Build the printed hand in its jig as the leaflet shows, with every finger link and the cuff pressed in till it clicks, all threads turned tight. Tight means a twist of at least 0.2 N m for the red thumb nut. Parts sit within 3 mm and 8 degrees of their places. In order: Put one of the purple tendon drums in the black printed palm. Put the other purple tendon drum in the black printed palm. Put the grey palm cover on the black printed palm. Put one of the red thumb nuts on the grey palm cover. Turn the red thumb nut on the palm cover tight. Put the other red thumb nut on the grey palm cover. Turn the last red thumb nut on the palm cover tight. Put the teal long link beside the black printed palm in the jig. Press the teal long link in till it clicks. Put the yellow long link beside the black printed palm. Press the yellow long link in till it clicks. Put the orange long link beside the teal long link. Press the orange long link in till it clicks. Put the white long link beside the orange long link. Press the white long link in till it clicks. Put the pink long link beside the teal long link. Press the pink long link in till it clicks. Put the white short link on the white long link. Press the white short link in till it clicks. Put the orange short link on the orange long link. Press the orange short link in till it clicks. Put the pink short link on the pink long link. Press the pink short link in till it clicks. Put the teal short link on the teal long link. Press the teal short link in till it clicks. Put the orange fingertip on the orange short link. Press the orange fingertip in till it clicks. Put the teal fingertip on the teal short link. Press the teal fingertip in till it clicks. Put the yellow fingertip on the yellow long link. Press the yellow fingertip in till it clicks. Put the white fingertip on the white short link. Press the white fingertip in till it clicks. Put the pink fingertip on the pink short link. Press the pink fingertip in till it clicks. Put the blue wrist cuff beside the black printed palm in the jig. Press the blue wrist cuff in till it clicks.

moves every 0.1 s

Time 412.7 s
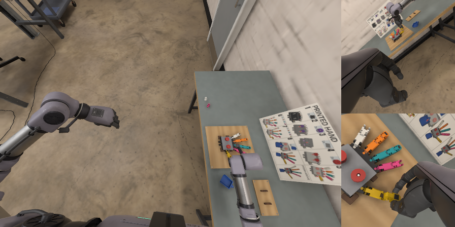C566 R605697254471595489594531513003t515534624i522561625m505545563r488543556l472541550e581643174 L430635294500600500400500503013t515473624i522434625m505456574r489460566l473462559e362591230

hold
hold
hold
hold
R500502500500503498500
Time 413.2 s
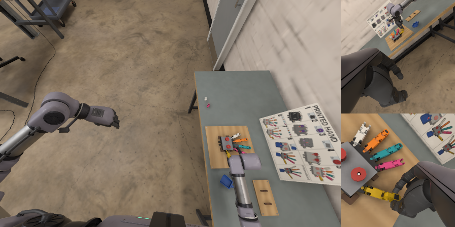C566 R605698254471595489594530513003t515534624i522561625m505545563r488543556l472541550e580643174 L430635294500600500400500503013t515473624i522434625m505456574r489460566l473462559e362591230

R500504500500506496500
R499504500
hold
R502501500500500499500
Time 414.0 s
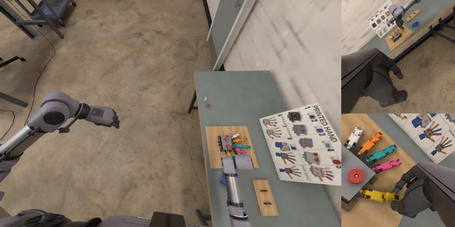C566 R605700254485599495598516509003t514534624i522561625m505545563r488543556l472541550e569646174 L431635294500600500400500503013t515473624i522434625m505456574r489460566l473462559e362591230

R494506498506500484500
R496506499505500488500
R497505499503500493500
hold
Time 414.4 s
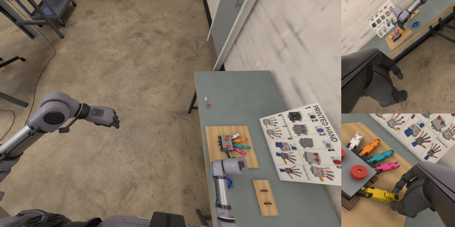C566 R604702253502600501600498509003t514534624i522561625m505545563r488543556l472541550e558646171 L430635294500600500400500503013t515473624i522434625m505456574r489460566l473462559e362591230

R500502500501500499500
hold
hold
Rt503510497i499489496
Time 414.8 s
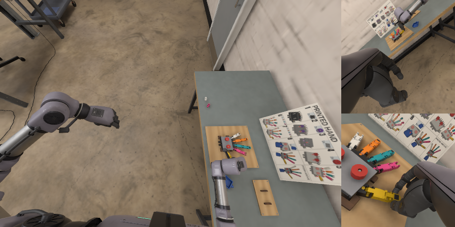C566 R604702254503600502600497509003t514534624i522561625m505545563r488543556l472541550e557646171 L430635294500600500400500503013t515473624i522434625m505456574r489460566l473462559e362591230

Rt501503499i500496499
Rt500499500i500501500
hold
Ri500501500
Rt500499500i500501500
Rt500497500i500503500
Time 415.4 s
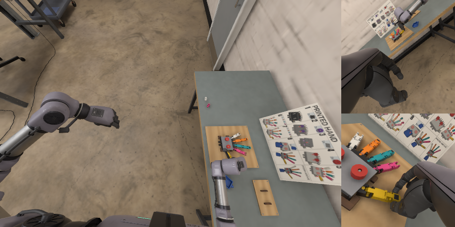C566 R604702254503600502600497509007t514532624i522563625m505545563r488543556l472541550e557646171 L430635294500600500400500503013t515473624i522434625m505456574r489460566l473462559e362591230

Rt500496500i500503500
Rm500500501r500499501l500499501
Rt501497500m500499505r500498505l500499504
R500499500m500498507r500497507
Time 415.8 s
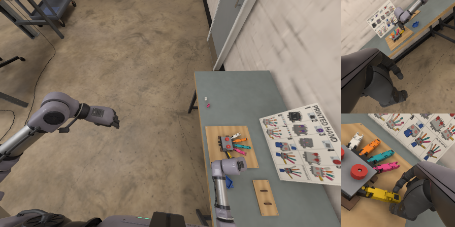C566 R604702253503600502600497509012t515528624i522566625m505544566r488542559l472540553e558646171 L430635294500600500400500503013t515473624i522434625m505456574r489460566l473462559e362591230

R499494500m500498508r500498507l500499504
R499489500499500503500m500500506r500499505l500499504
R496488502498498511500m500501504r500500503l500499504
R493489505497497519500r500500502l500499504
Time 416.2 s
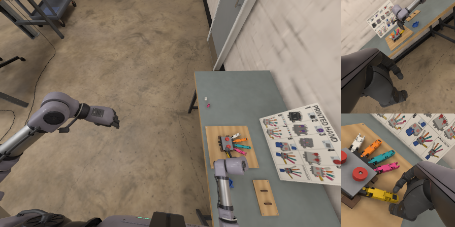C566 R602699254493600500599507511012t515527624i522566625m505543573r489540565l473538558e560646171 L430635294500600500400500503013t515473624i522434625m505456574r489460566l473462559e362591230

R492492506497496520500
R493495505497497517500m500500501
R495500502498498510500
R498503501
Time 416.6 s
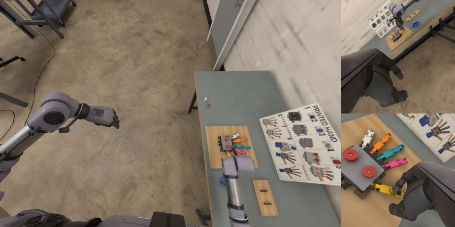C566 R599697255473596496595527514012t515527624i522566625m505544574r489540566l473538559e571645173 L431635294500600500400500503013t515473624i522434625m505456574r489460566l473462559e362591230

R500507500
R502510501
R503511501
R501513500
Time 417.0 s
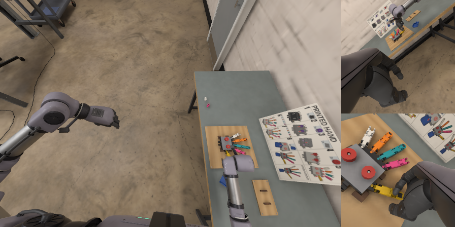C566 R601700256474596497595527514008t515527624i521558622m505544574r489540566l473538559e571645173 L431635294500600500400500503013t515473624i522434625m505456574r489460566l473462559e362591230

R499513499i501509503
R497513499i501513505
Ri502517506
Ri502521506
Ri502524507
Ri502527507
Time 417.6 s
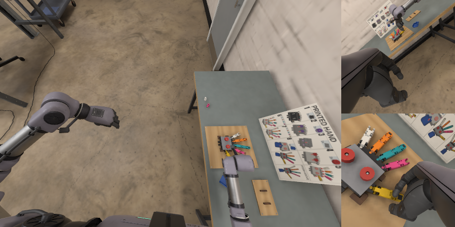C566 R602701256474597497595526514006t515527624i521554621m505544574r489540566l473538559e572645173 L431635294500600500400500503013t515473624i522434625m505456574r489460566l473462559e362591230

R494508498i503529507 L497500502500498500500t500503500i500498500
R492498498i503532507 L494503509500491500500i500497500
R490486497499499501500i503533506 L490508517500481500500
R492480501499494500500i503529503 L486514528500468500500
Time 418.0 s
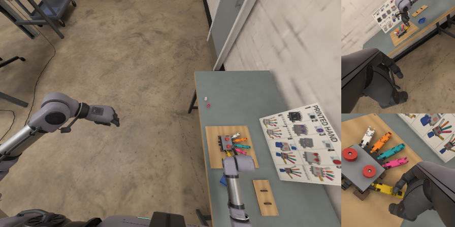C566 R599697256473596497595527514016t515527624i523573628m505544574r489540566l473538559e572645173 L429637298500600500401500490017t515475624i522432625m505456574r489460566l473462559e361589230

R495477505500487499500 L483520538500457500500
R493470511501474498500i499488499 L480522540501452500500
R489464515501463497500i498480498 L480523536501451500500
R485463518502455496500i498481498 L478523528501452500500
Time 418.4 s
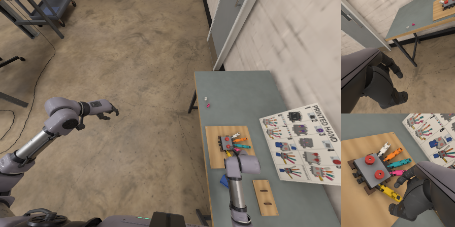C566 R596685259479597489585524546017t515527624i523576627m505544574r489540566l473538559e572645173 L421645313500600499427499432017t515476624i522431625m505456574r489460566l473462559e365602225

R485464520503452496500 L478523522501451501500
R484464520504450497500 L476523514501451501500
R485464520504449498500 L477523508501451501500
R484464519505449499500 L476523503500451501500
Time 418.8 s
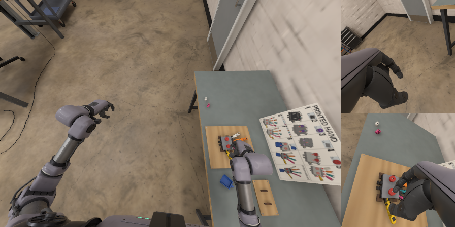C566 R590670267495599484535517592013t515527624i522567626m505544574r489540566l473538559e581643175 L411654320501600500487500401017t515476624i522431625m505456574r489460566l473462559e382626220

R485464519505449500500 L476524500500451501500
R486464517505450502500 L476523499500452501500
R488467515504453503500 L477522498500454502500
R491474509503463503500 L482517499500463502500
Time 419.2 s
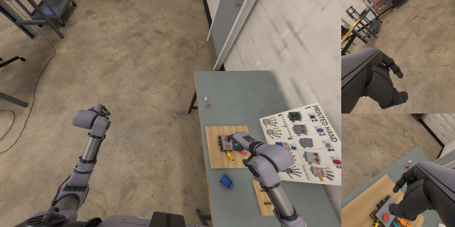C566 R585655274505599491465511593013t515527624i522567626m505544574r489540566l473538559e616621181 L401664320501600500553499415017t515476624i522431625m505456574r489460566l473462559e403642221

R494482505502474503500 L487512499500474501500
R495486503501479503500 L488510499500479501500
R498487503501480503500e538412527 L489509499500481501500
R499486504501480503500e529410532 L491510500499480501500
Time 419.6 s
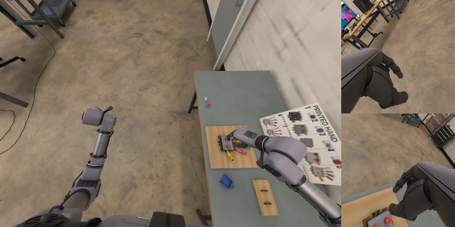C566 R583648276506600495435507576013t515527624i522567626m505544574r489540566l473538559e635590189 L396668319501600500578500438017t515476624i522431625m505456574r489460566l473462559e411645225

R500483503501475503500e514445525 L488511500499475500500
R501479501501470504500e505473516 L484514500500470500500
R502476499502468504500 L481515499500467501500
R504477497501470503500 L481518499500462501500
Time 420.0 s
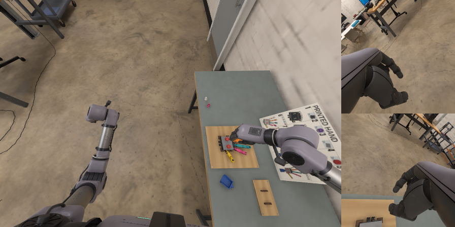C566 R584640277503600499410503543013t515527624i522567626m505544574r489540566l473538559e639575197 L389674319501600500597499475017t515476624i522431625m505456574r489460566l473462559e416645233

R503481496500474503500 L477521500500456500500
R501489497500484502500 L474522500499453500500
L475521500499453501500
L478519499499457501500
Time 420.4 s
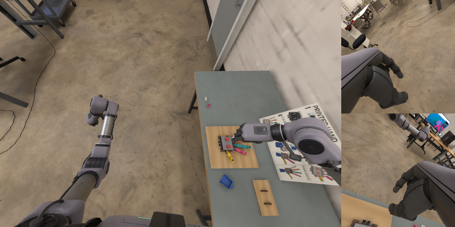C566 R584635276501600501402500520013t515527624i522567626m505544574r489540566l473538559e637586198 L380683319500600500592500540017t515476624i522431625m505456574r489460566l473462559e418641248

L481516499500464500500
L487511499500475500500
L492507499500485500500
L496503499500493500500
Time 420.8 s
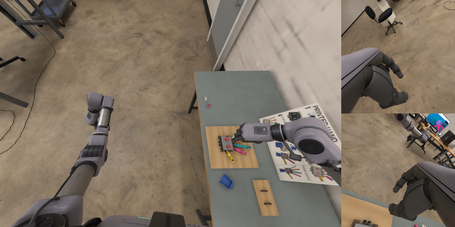C566 R584635276501600501402500520013t515527624i522567626m505544574r489540566l473538559e637586198 L374688319500600500569500572017t515476624i522431625m505456574r489460566l473462559e416634259

hold
hold
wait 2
B500499499
B502494491
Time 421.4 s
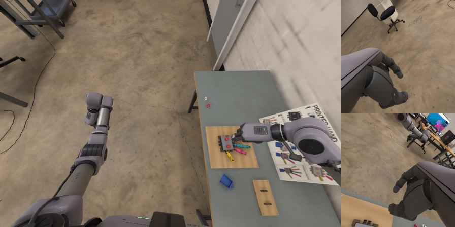C566 R584635276501600500402500520013t515527624i522567626m505544574r489540566l473538559e637586198 L373688319500600500568500573017t515476624i522431625m505456574r489460566l473462559e416634260

B505484477
L503501501 B508472460
B511462446
B512455434
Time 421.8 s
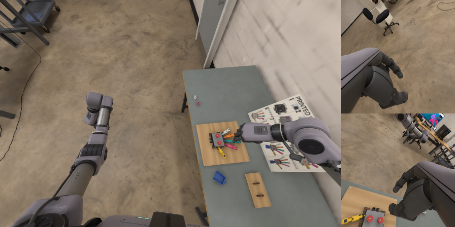C566 R584635276501600501402500520013t515527624i522567626m505544574r489540566l473538559e637586198 L373688319500600500568500573017t515476624i522431625m505456574r489460566l473462559e416634260

B513451429
B513450428
R501500500499500500500 B512455435
B510462444
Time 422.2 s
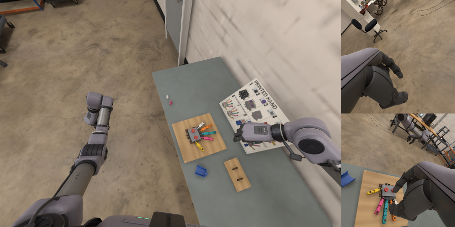C566 R585635276501600500402500520013t515527624i522567626m505544574r489540566l473538559e637587198 L374689319500600500568500573017t515476624i522431625m505456574r489460566l473462559e416634260

B508471457
B505481472
B503491487
B505494489
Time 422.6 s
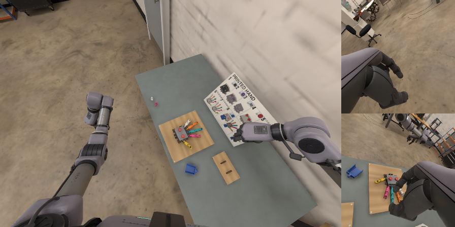C566 R585635276500600500402500520013t515527624i522567626m505544574r489540566l473538559e637588198 L374689319500600500568500573017t515476624i522431625m505456574r489460566l473462559e416634260

B511488477
B519478458
B525469444
B529463435
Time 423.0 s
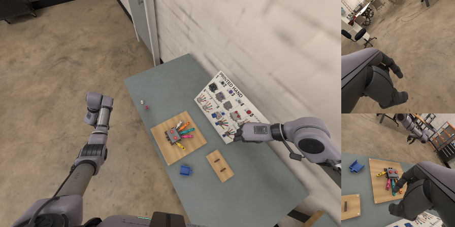C566 R584635276500600500402500520013t515527624i522567626m505544574r489540566l473538559e637588198 L373688319500600500568500573017t515476624i522431625m505456574r489460566l473462559e416634260

B530461431
B531461429
B529463434
B525468443
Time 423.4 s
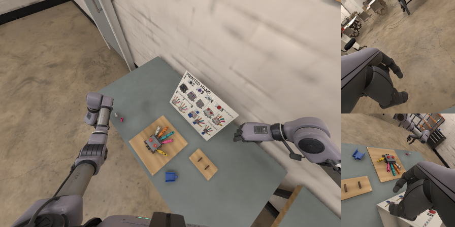C566 R584635276500600500402500520013t515527624i522567626m505544574r489540566l473538559e637588198 L373688319500600500568500573017t515476624i522431625m505456574r489460566l473462559e416634260

R500500499500500500500 B519476457
B512485472
B505494488
hold
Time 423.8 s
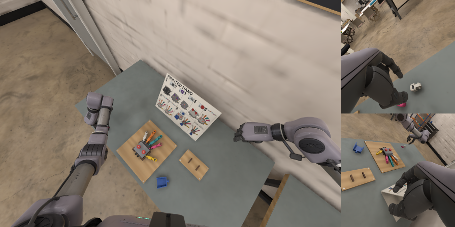C566 R585635276500600500402500520013t515527624i522567626m505544574r489540566l473538559e637587198 L374689319500600500568500573017t515476624i522431625m505456574r489460566l473462559e416634260

hold
hold
R501500500
hold
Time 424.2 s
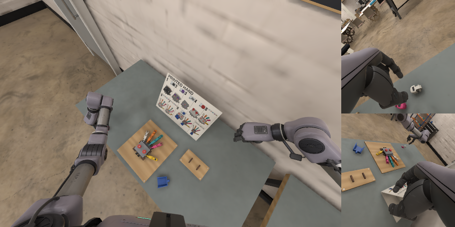C566 R584635276500600500402500520013t515527624i522567626m505544574r489540566l473538559e637587198 L373688319500600500568500573017t515476624i522431625m505456574r489460566l473462559e416634260

hold
hold
L499507500
L498514499
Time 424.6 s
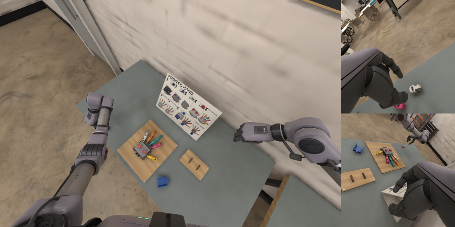C566 R584635276500600500402500520013t515527624i522567626m505544574r489540566l473538559e637587198 L373690318500600500568500573017t515476624i522431625m505456574r489460566l473462559e416634260

L498524498500499500500
L497530498
L497529498
L498522498t500498500i500501500
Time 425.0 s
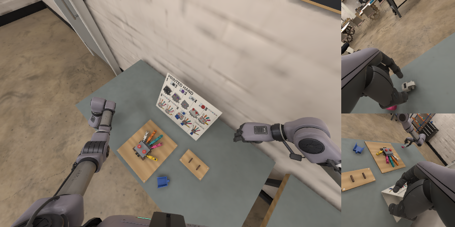C566 R584635276500600500402500520013t515527624i522567626m505544574r489540566l473538559e637587198 L372702318501600500567500574017t515476624i522431625m505456574r489460566l473462559e419632263

L499514500t500494500i499504500
L500508500
L500503500t500495500i499504500
Lt500496500i499504500
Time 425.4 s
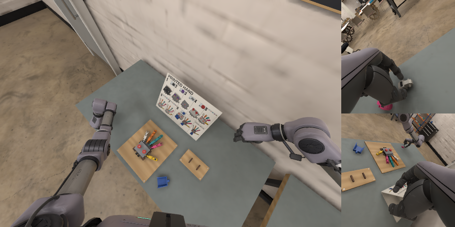C566 R584635276500600500402500520013t515527624i522567626m505544574r489540566l473538559e637587198 L372705318500600500567500574009t515470624i522435625m505456574r489460566l473462559e420632265

Lt500496500i499504500
Lt500496500i499504500
Lt500496500i499505500
Lt501496499i500505499
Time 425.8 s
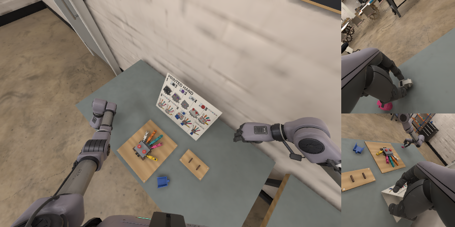C566 R584635276500600500402500520013t515527624i522567626m505544574r489540566l473538559e637587198 L372705318500600500567500574005t515467625i522438626m505456574r489460566l473462559e420632265

Lt501491497i499509497m500500497r500500498l500500498
L500499500t502486495i499513494r500500497
L500489501m500500497l500500497
L501479501500502500500t503485496i499514495m500500497r500500497
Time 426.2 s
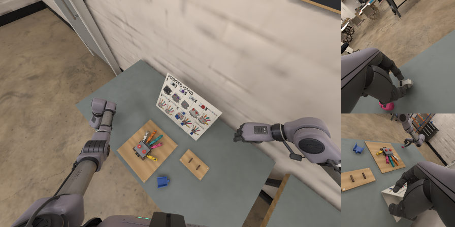C566 R584635276500600500402500520013t515527624i522567626m505544574r489540566l473538559e637587198 L372702318500600500568500574003t514466624i522439625m505456571r489460563l473462557e419632264

L504472502500510499500t503486496m500500497r500500497l500500498
L508472504500520498500m500500497l500500498
L513479507501532497500i499515495m500500497r500500497l500500498
L517490509501542496500
